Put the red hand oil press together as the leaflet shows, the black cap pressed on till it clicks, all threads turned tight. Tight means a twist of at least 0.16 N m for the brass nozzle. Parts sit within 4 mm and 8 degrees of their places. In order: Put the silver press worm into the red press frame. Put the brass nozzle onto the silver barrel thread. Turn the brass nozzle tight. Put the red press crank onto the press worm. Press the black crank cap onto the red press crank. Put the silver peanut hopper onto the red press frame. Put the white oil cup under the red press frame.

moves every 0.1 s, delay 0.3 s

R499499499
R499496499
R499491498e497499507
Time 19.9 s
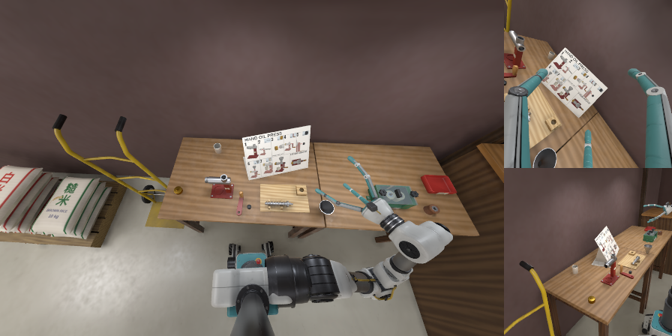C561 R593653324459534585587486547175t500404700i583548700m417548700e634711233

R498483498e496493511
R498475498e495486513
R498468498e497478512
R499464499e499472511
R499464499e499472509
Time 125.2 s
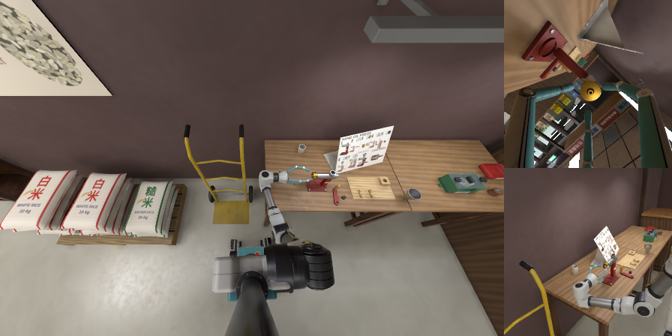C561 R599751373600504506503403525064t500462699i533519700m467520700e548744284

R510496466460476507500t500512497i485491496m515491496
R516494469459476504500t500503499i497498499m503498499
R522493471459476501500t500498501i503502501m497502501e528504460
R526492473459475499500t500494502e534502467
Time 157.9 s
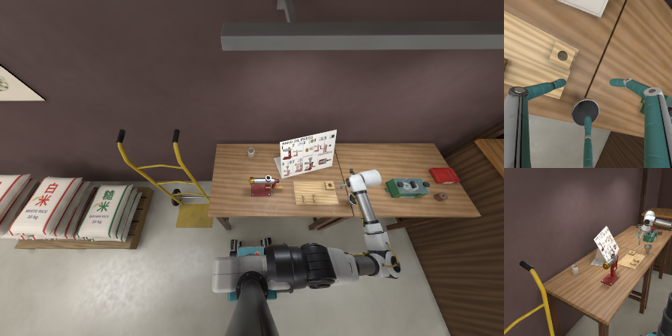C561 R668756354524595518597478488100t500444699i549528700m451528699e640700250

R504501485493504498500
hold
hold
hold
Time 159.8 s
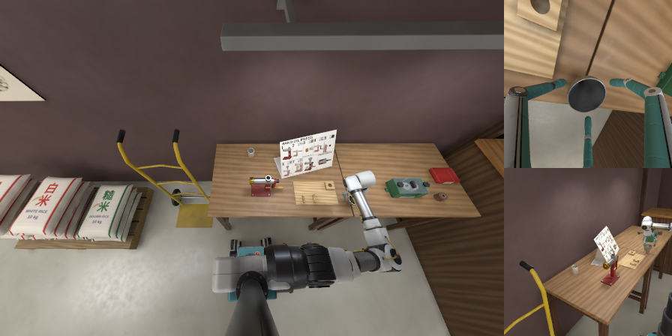C561 R676770343530595494594469483100t500444699i549528700m451528699e641698255

Rt500505500i496498500m505497500
Rt500505500
Rt500505500i496498500m505497500
Rt500505500i496497500m504497500
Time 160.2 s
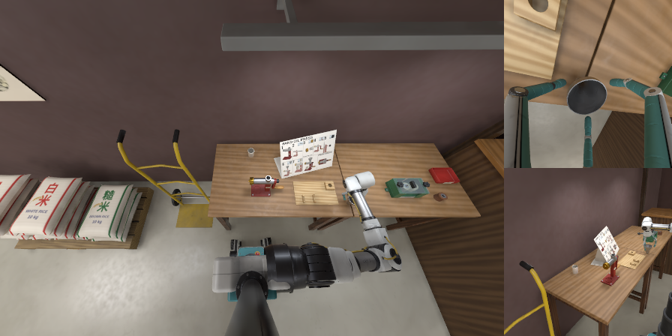C561 R676772343530595495594469483099t500444699i549528700m451528699e641698255

Rt500505500i496497500m504497500
Rt500505500i496497500m504498500
R499499499t500505500i496498500m504498500
Rt500505500i495498500m504498500
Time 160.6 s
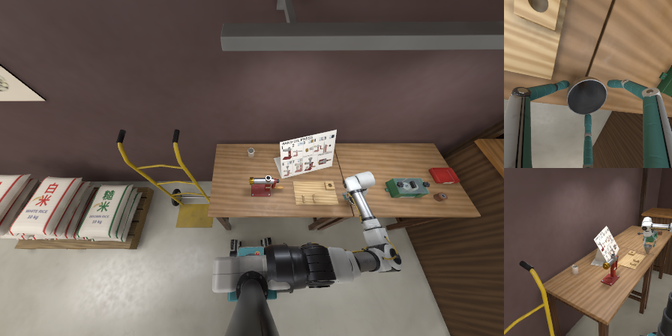C561 R676772343530595495594469483087t500450699i544526700m457525699e641698255

Rt500505500i495498500m504498500
Rt500501500i499500500m501500500
Rt500505499i494496499m507496499
Rt500509499i487492498m513492498
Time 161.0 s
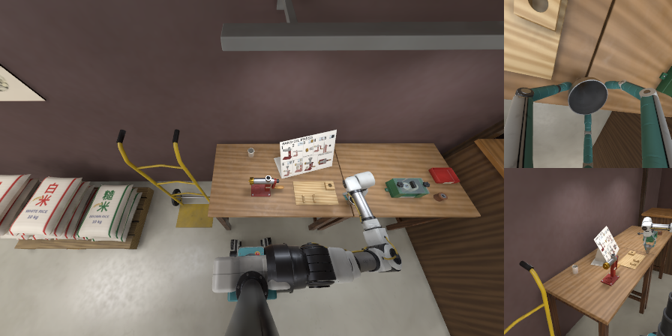C561 R676772343530595495594469483075t500457699i539522700m462522699e641698255

Rt500513498i483489497m517490497
hold
hold
Ri484491497
hold
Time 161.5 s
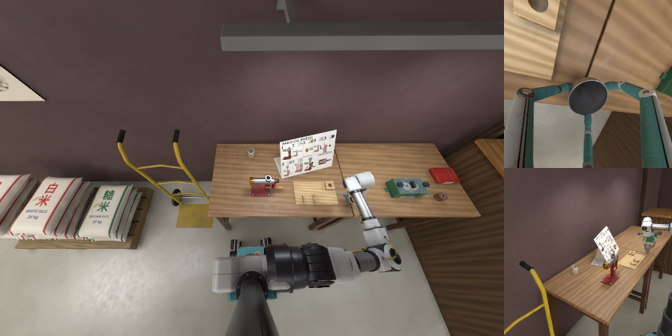C561 R676772343530595495594469483072t500459699i537522700m463521699e641698255

R499497498
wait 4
R499488499
R498478500
R496465507500498500500
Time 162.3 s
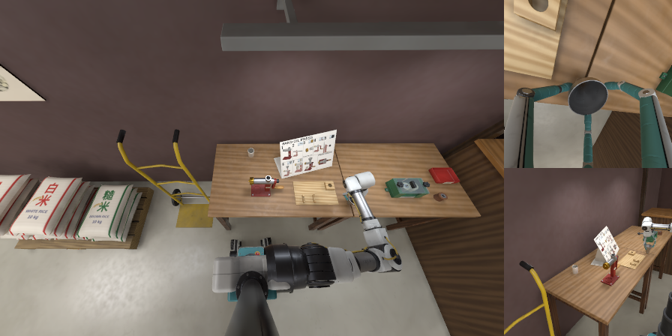C561 R676772342530595495594469483071t500459699i537522699m463521699e641698255

R493457516501496501500
R486455535502491503500
R479458550502487504500
R470461560502482505500
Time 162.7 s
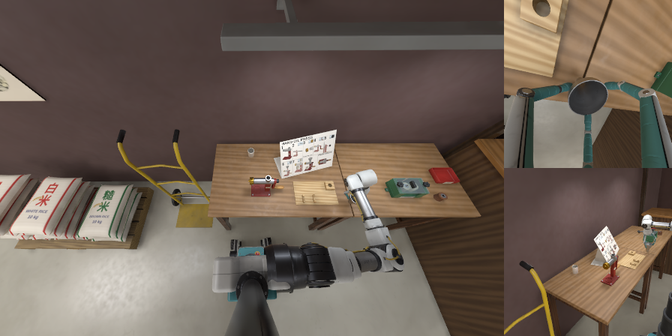C561 R676767343531595495594469483071t500459699i537522699m463521699e642696255

R463462563502479505500
R456462560502476504500
R451462556501474503500
R445462551501472502500
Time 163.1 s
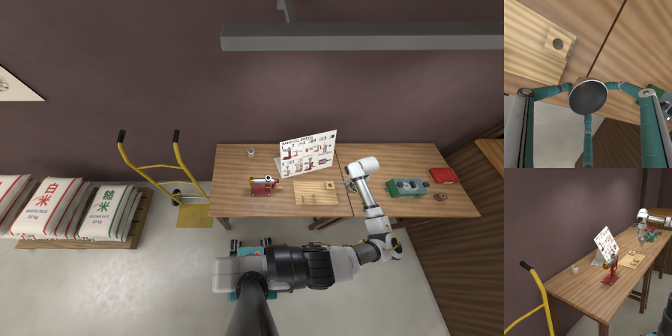C561 R669752360526596501596474498071t500459699i537522699m463521699e642693266

R440463546500470501500
R435464540500469501500e486494537
R431466534499468500500e489488534
R428467528499468500500e494479529
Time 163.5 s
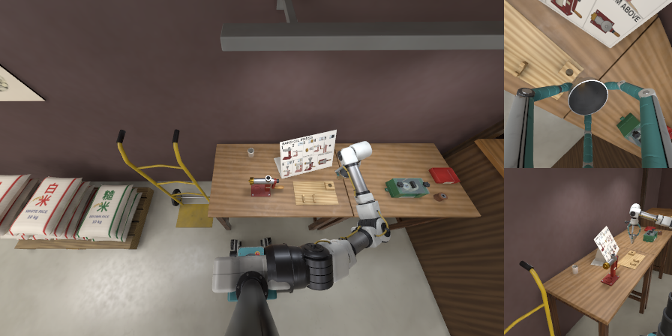C561 R653740379521597509594477526071t500459699i537522699m463521699e637693281

R425469522499467499500e496476525
R423471516499468499500e496476522
R421473510499468499500e495477521
R419476504500469499500e494480520
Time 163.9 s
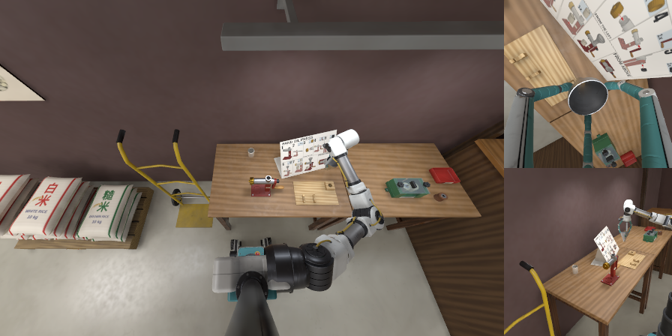C561 R633731389518597514581477554071t500459699i537522699m463521699e633690293

R418478498500470499500e493481520
R418480492500471499500e494480518
R418482487500472499500e492483518
R419484482501474499500e491486517
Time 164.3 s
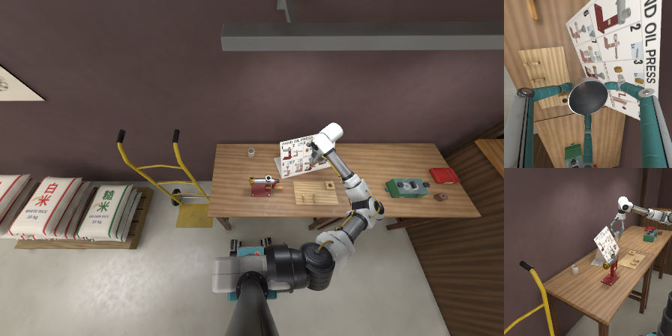C561 R608722394514597519556477580071t500459699i537522699m463521699e631682301

R419487477501475500500e490488516
R420489473502477500500e489491516
R422490469502479500500i485490497m517492497e491486515
R427493466503482501500e490490514
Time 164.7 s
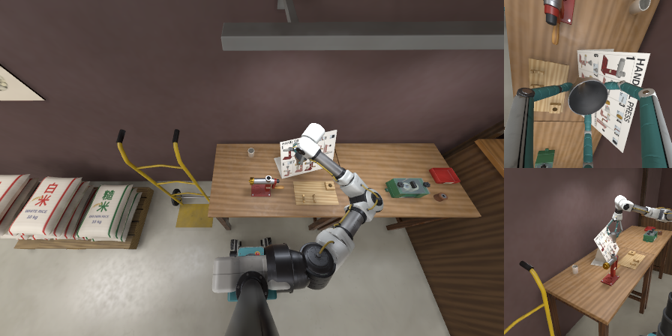C561 R578716391509597523524475594071t500459699i537522699m463521699e628676308

R433494464503484501500
R443496466502487502500
R452497470502490502500
R465498477502493502500i484491497m516490497
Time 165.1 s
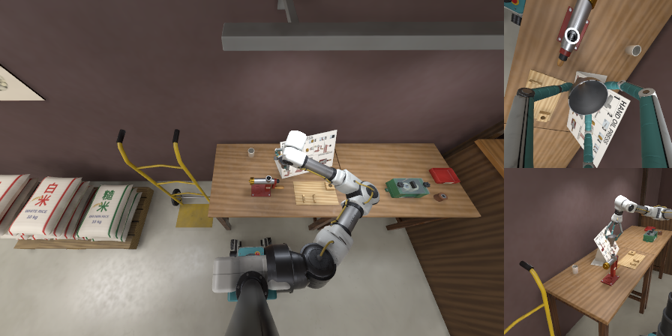C561 R553713381503596528502472596071t500459699i538521699m464522699e624673314

R475499483e496497504
R486498490e501493501
R493498494e501494500
R497499497
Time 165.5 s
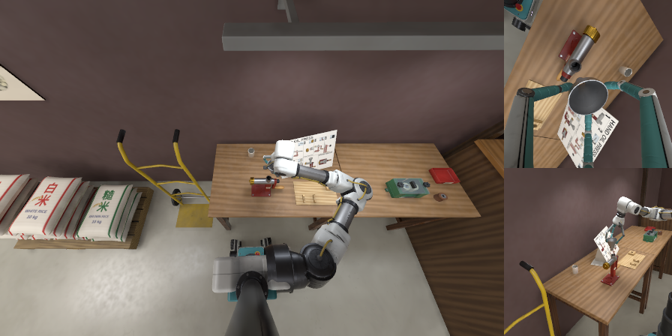C561 R538713372498595530491470595071t500459699i537521699m464521699e619674318

hold
hold
hold
hold
hold
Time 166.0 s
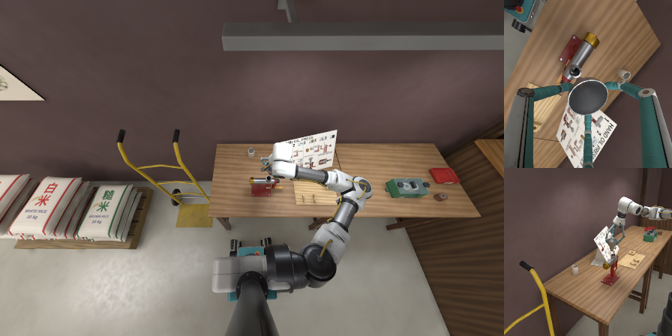C561 R535713370497595531491469595071t500459699i537521699m464521699e619672319

hold
R496502493
R493505487501499501500
R491509484
R492510485
R494512490
R496512494
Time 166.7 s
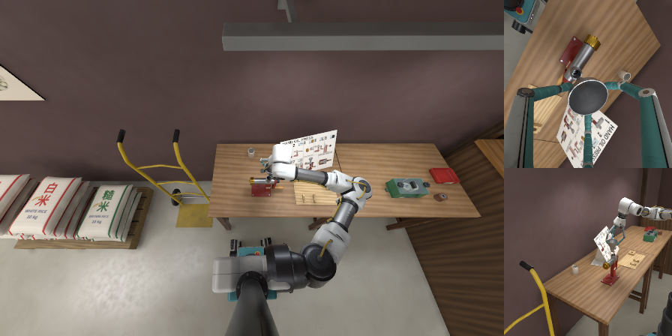C561 R535713369497595531491469595071t500459699i537521699m464521699e619673319

R498511497
R499509498
hold
R499502499
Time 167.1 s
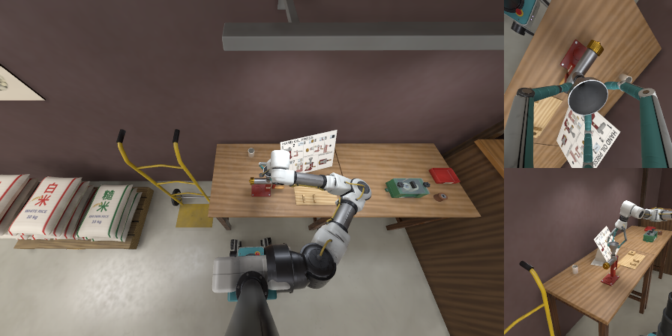C561 R533717366496595531490468594071t500459699i537521699m464521699e619675318

hold
hold
hold
hold
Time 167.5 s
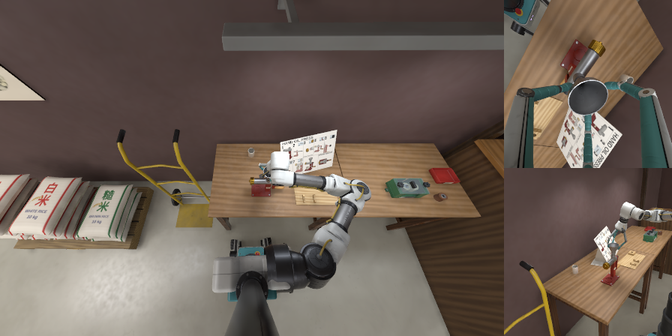C561 R533720366496595531490468594071t500459699i537521699m464521699e619677318

hold
R499503499
R499507499
R499510499
R499509499
R499506498
R499503498t500509499i488493498m512493498
Rt500503500i496498500m504498500
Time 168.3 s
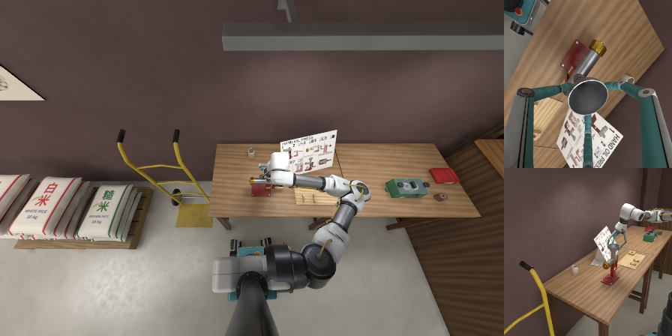C561 R533722366496595531490468594071t500459699i537521699m464521699e619678317

Rt500499500i501500500m499500500
Rt500499500i501501500m499501500
Rt500498500i501501500m499501500
Rt500498500i502501500m498501500
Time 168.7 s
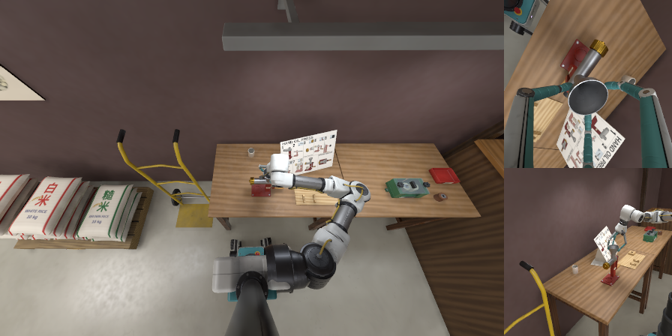C561 R533724366496595531490468594073t500458699i538522700m463522699e620679317

Rt500494500i504502500m495502500
Rt500490500i507504500m492504500
hold
hold
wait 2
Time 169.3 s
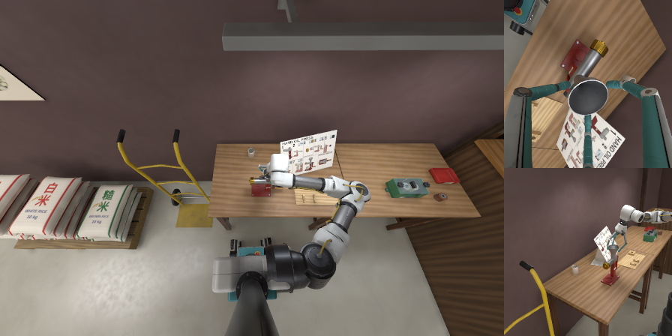C561 R533724366496595531490469594086t500451699i543525700m457525699e620679317

R499488497
R498477497
R497462502501497499500
R494454511502492497500t500503500i498499500m503499500
R488455531503481493500t500505500i493496500m505498500
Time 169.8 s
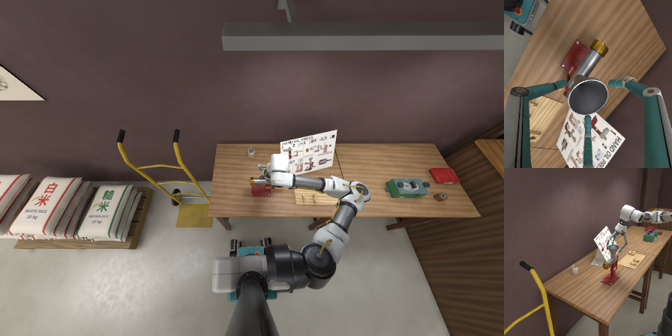C561 R533723365496595531490469594094t500447699i546527700m454526699e620679317

R482464549503470489500t500505500i496498500e476474525
R478478561503462486500t500505500i496498500m504497500
R477491564503458485500t500505500i496498500m504497500
R478505562503457484500t500502500
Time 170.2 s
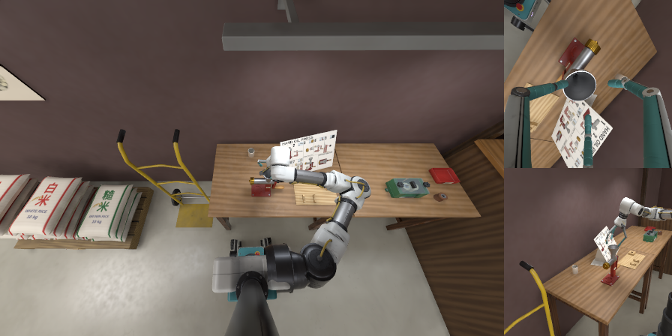C561 R531710369496594533482467593088t500450699i544525700m456526699e617672321

R479514560503456484500t500507499i490494499m509495499
R479524559503456484500t500502500i498498500m502499500
R479531558503456484500i502501500m499501500
R479539556503456484500t500497501
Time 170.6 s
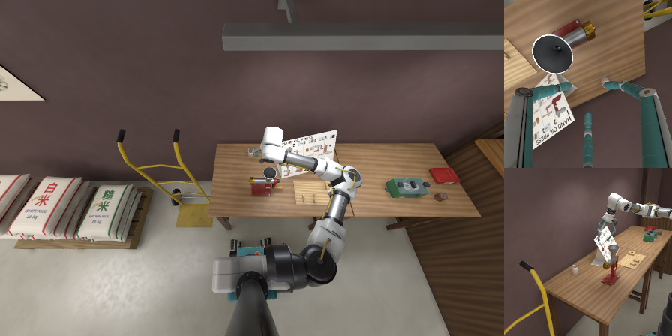C561 R525706387496594533444471577077t500455699i539523700m461523699e606666329

R480545554503456484500t500499500
R481552552502456484500e464507513
R482557550502458485500
R483562547502460486500
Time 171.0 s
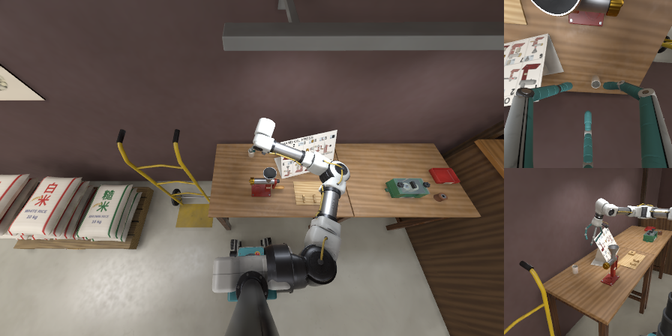C561 R518715409497594533407485534073t500457699i537521699m463522699e595666335

R484565542501463487500
R486566536501468488500
R488563530500473490500
R491557522500479492500
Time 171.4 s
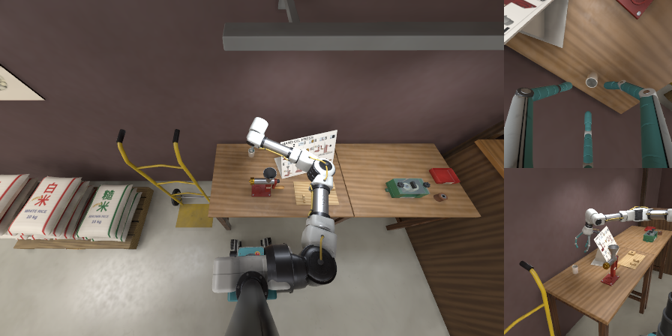C561 R512733426497595532401501487074t500457699i538522699m462522699e582669340

R493548516500484494500
R496536510501489496500
R497525506501493498500
R498514503
